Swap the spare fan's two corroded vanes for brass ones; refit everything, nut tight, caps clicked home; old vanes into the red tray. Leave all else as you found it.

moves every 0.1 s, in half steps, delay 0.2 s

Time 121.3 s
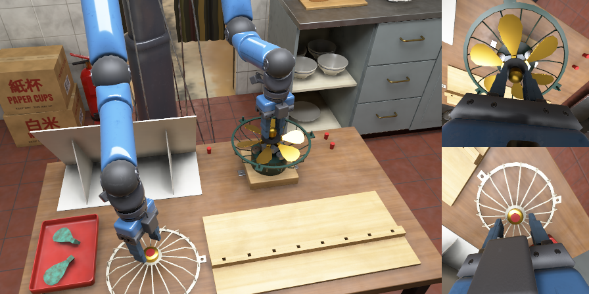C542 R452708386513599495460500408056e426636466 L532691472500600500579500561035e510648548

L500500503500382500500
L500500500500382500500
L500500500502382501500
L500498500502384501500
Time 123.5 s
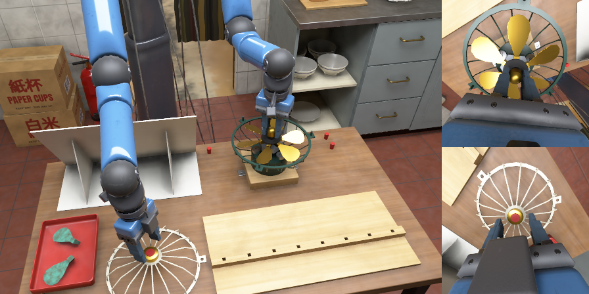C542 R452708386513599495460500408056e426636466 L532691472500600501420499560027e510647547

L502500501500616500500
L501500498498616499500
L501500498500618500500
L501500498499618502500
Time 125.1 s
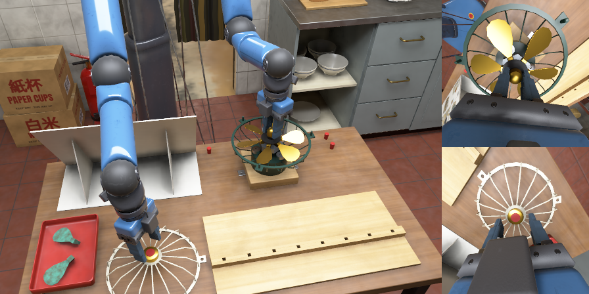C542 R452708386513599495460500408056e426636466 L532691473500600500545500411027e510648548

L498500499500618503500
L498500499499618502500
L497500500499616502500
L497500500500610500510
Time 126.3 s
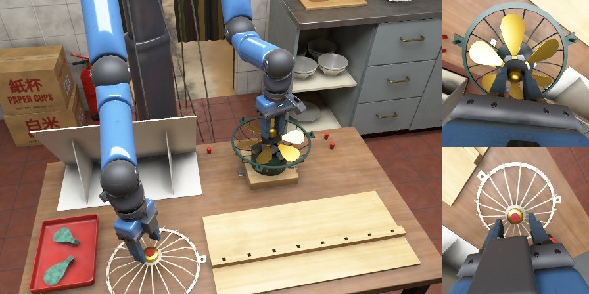C542 R452708386513599495460500408056e426636466 L532691472499600500413500451035e510648548

L500500500500386500500
L500500500502382501500
L500500500502382501500
L500500500501382498500
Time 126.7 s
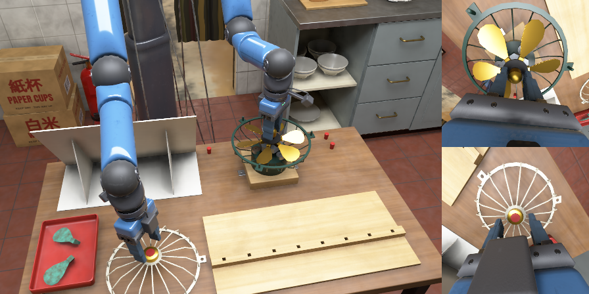C542 R452708386513599495460500408056e426636466 L532691472499600500465499406035e511648548

L500498500501384498500
L499498502500384500500
L499500502500382500500
L500500500502382501500
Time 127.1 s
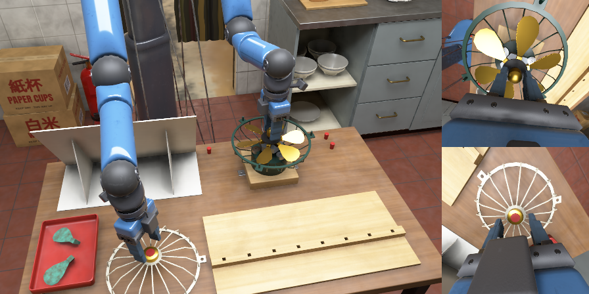C542 R452708386513599495460500408056e426636466 L532691472499600500551500414035e510648548

L500500500502384501500
L502500501501384498500
L502500501501382498500
L500498500500382500500
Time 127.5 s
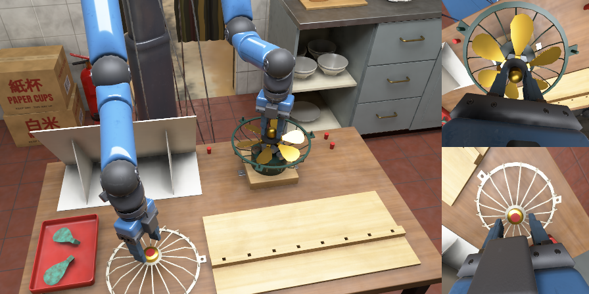C542 R452708386513599495460500408056e426636466 L532691472499600500599501487035e510648548

L499498502500384500500
L499498502500382500500
L500500500500382500500
L500500500500384500500
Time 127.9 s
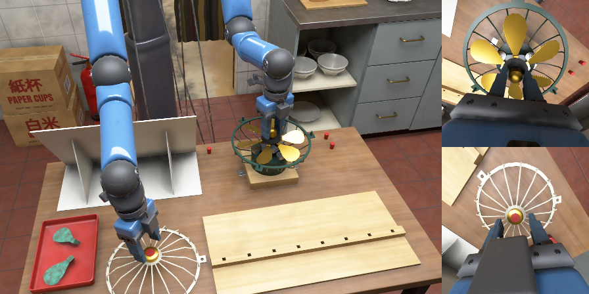C542 R452708386513599495460500408056e426636466 L532691472500600500572500569035e510648548

L500500500500384500500
L500500500500382500500
L500498500500382500500
L499498502500382500500
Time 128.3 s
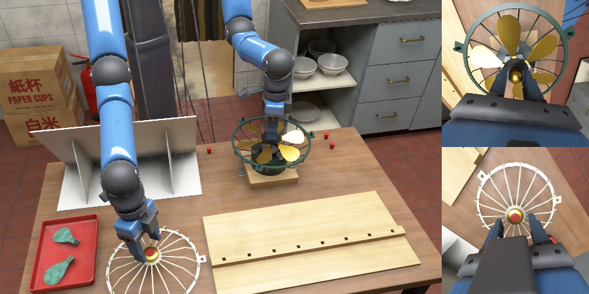C542 R452708386513599495460500408056e426636466 L532691472500600500491500600035e510648548

L499500502500382500500
L500500500500384500500
L500500500500384500500
L500500500500390500465
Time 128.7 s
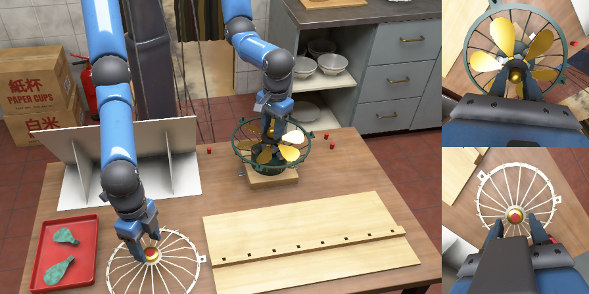C542 R452708386513599495460500408056e426636466 L532691472500600500416500554035e510648548

L500500500500432500500
hold
L500498503500498500500
hold
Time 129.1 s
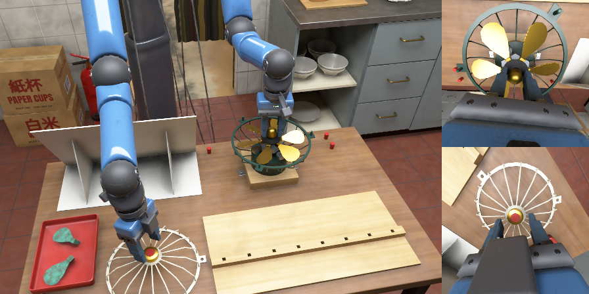C542 R452708386513599495460500408056e426636466 L532691472500600500400500494029e510648548

L499498502
hold
hold
hold
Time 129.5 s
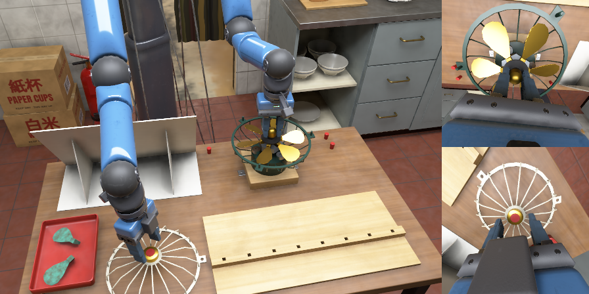C542 R452708386513599495460500408056e426636466 L532691472500600500400500494027e510648548

L499498502500550500500
L499498502500600500500
L500498503500616500500
L502498501500616500500
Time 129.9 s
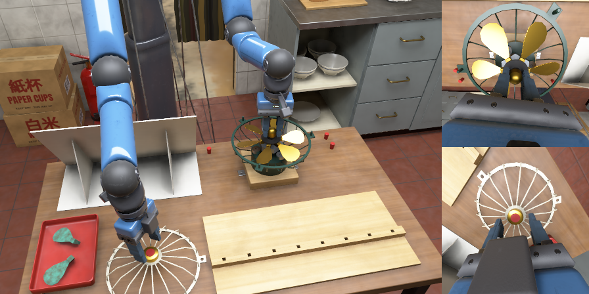C542 R452708386512599495460500408056e426636466 L532691472500600500402500520027e510648548

L502498501500616500500
L502498501500618500500
L502498501499618502500
L503498500499618502500
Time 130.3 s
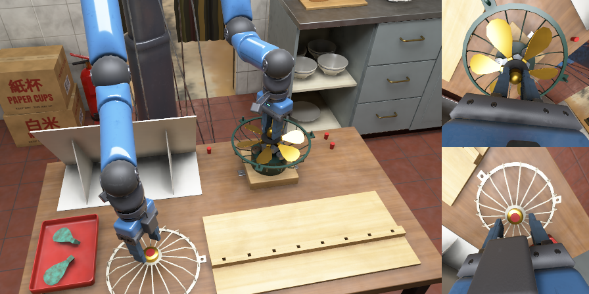C542 R452708386513599495460500408056e426636466 L532691472500600500454500589027e510648548

L503498500500616500500
L501498498498616499500
L501498498497618500500
L501498498499618502500
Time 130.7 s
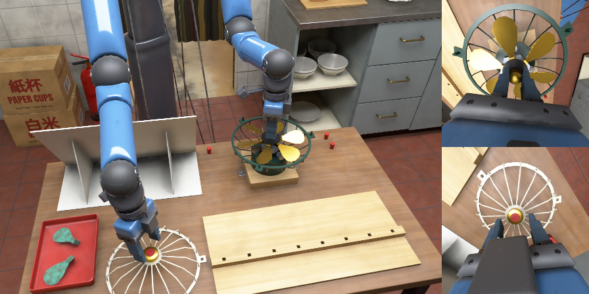C542 R452708386513599495460500408056e426636466 L532691473500600500541500591027e510648548

L501498498499618502500
L501498498497618500500
L500498497499618502500
L500498497499616502500
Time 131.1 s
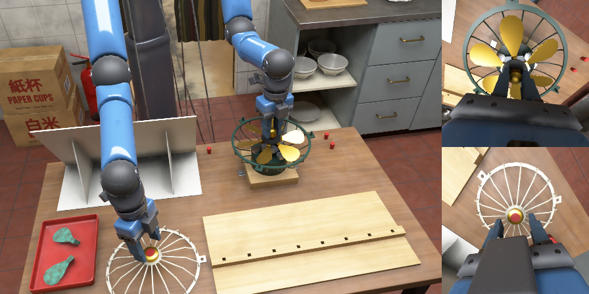C542 R452708386513599495460500408056e426636466 L532691473500600500597500524027e510648548

L500498497499616502500
L500498497499618502500
L500498497499618502500
L498498499499618502500
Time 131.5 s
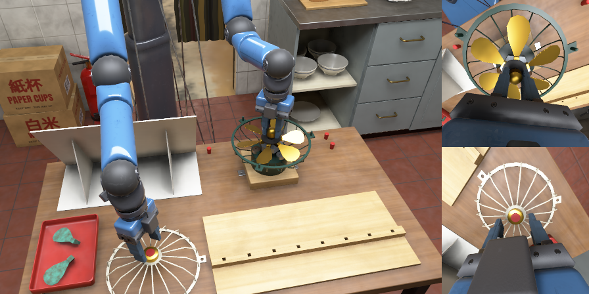C542 R452708386512599495460500408056e426636466 L532691473500600500580500440027e510648548

L498498499499618502500
L498498499499618502500
L498498499499618502500
L497498500499618502500
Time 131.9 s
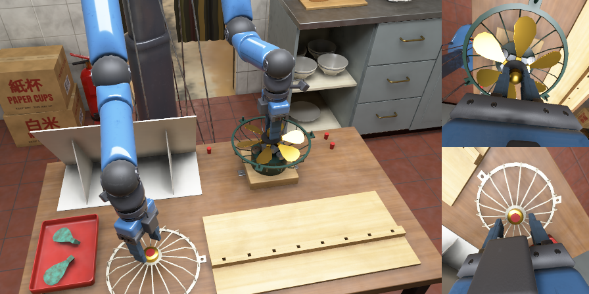C542 R452708386512599495460500408056e426636466 L532691472500600500502500400027e510648548

L497498500499616502500
L497498500499608502510
L497498500499568502508
hold
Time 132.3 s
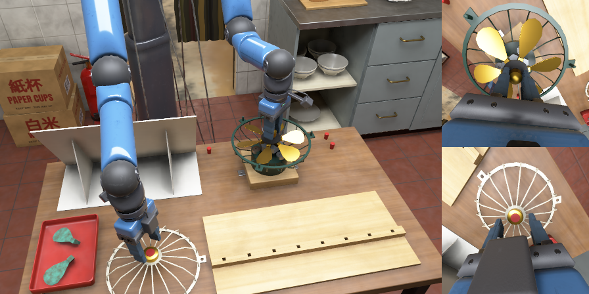C542 R452708386512599495460500408056e426636466 L532691472500600500424500435027e510648548

L499498502500504503500
L500500503502492501500
L500500500500450500500
L500500500500406500500
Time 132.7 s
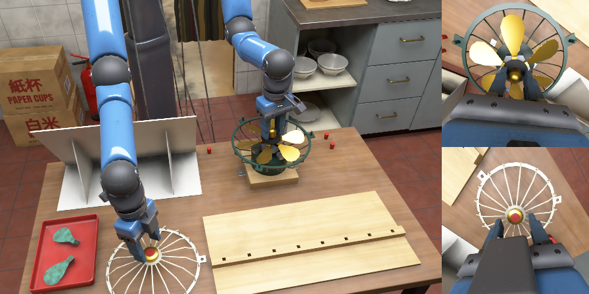C542 R452708386513599495460500408056e426636466 L532691472499600500413499451035e510648548

L500500500500386500500
L500500500501382498500
L500500500501382498500
L499498502500382500500
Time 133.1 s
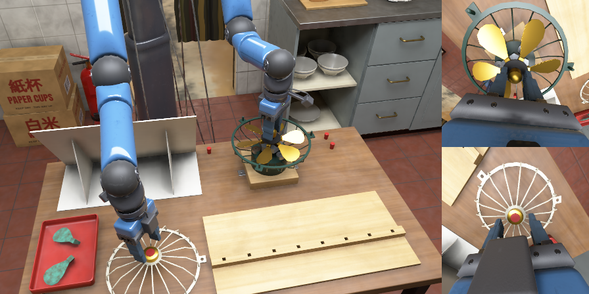C542 R452708386513599495460500408056e426636466 L532691472499600500465500406035e510648548

L499498502500382500500
L502500501502382501500
L500500500502384501500
L500500500500384500500
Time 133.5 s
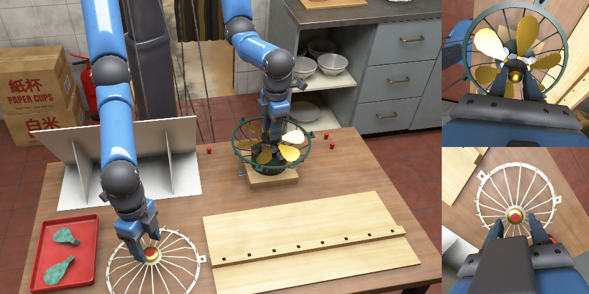C542 R452708386513599495460500408056e426636466 L532691472499600500552500414035e510648548

L500500500501382498500
L499500502501382498500
L499498502500384500500
L500498500500384500500
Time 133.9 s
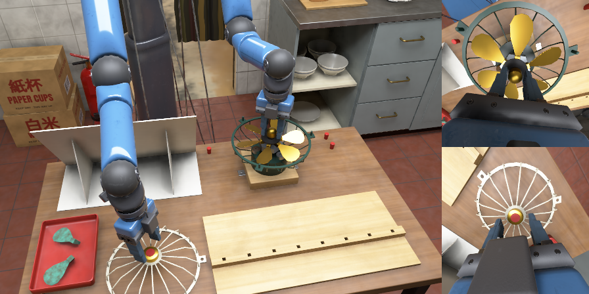C542 R452708386513599495460500408056e426636466 L532691472500600500599500487035e510648548

L502500501500382500500
L500500500500382500500
L500500500500382500500
L500498500500382500500
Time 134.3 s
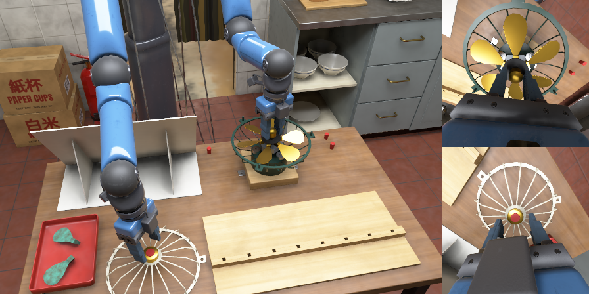C542 R452708386513599495460500408056e426636466 L532691472500600500572500569035e510648548

L499498502500382500500
L500500500500384500500
L500500500500384500500
L502498501500382500500
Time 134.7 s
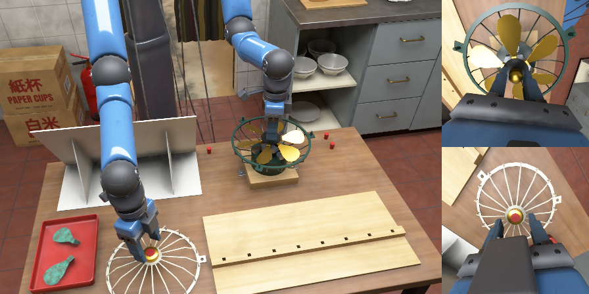C542 R452708386513599495460500408056e426636466 L532691472500600500490500600035e510648548

L500498500500382500500
L500500500500384500500
L499500502500384500500
L499500502500390500465
